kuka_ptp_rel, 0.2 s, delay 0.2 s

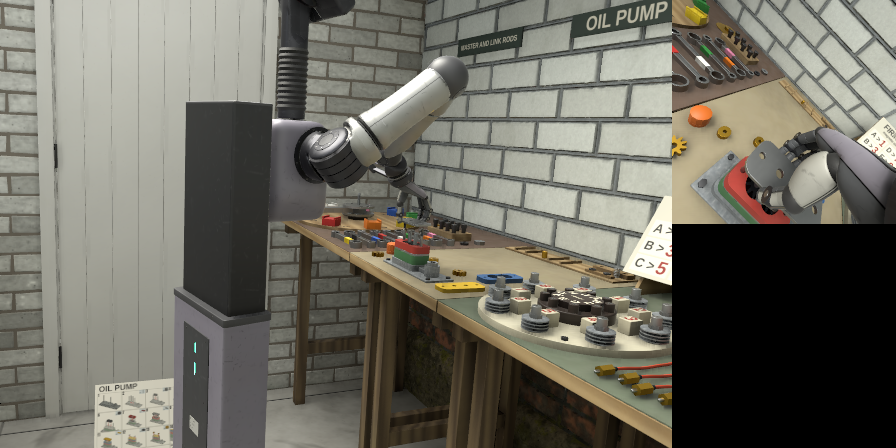R joints 135 22 48 129 -110 -58 125, 437 -5 980, 4 12 -99, 97 -23 1, 46, tips 12 10 105, 17 69 105, 3 69 105, -11 69 102. Torso joints 776. Base. Camera -648 -1105 1203, 60 79 -16, 80 -60 6

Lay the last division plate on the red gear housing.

PTP_REL {A1 -1.25, A2 -0.70, A3 -0.65, A4 -0.10, A5 -1.88, A6 0.14, A7 1.62}
GRIP(30.8)
